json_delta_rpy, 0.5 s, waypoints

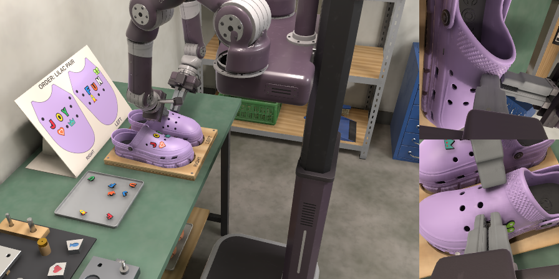R 362 -97 108, 10 72 -68, 100 -7 7, 6. L 378 -38 122, 2 -71 -70, 2 -70 71, 0. Base. Camera -174 1099 903, 26 -77 -58, -95 -31 -1

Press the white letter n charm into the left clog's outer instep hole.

{"right": {"position": {"x": 0.7, "y": -5.0, "z": 2.8}, "rotation": {"roll": -0.4, "pitch": 0.1, "yaw": -0.2}, "grip": 0.09}, "left": {"position": {"x": 0.1, "y": 6.1, "z": 3.2}, "rotation": {"roll": 0.7, "pitch": 0.5, "yaw": 0.2}}, "base": {"forward": 0.0, "left": -0.1, "turn_left": 0.0}}
